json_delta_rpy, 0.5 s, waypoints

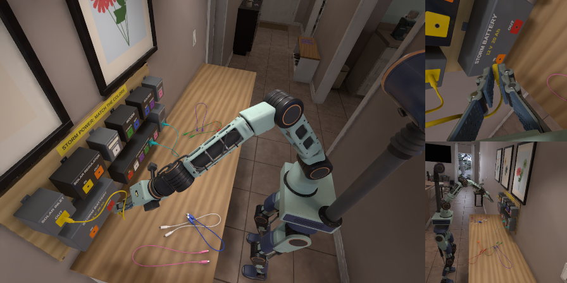R 674 366 308, 70 19 -69, -45 -63 -64, 10. Base. Camera 335 625 992, 13 -69 -71, -97 -25 7

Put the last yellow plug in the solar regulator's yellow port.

{"arm": {"position": {"x": 14.0, "y": -20.1, "z": 58.7}, "rotation": {"roll": -18.3, "pitch": -8.3, "yaw": 21.7}, "grip": 0.00}, "base": {"forward": 0.2, "left": 0.1, "turn_left": 0.0}}
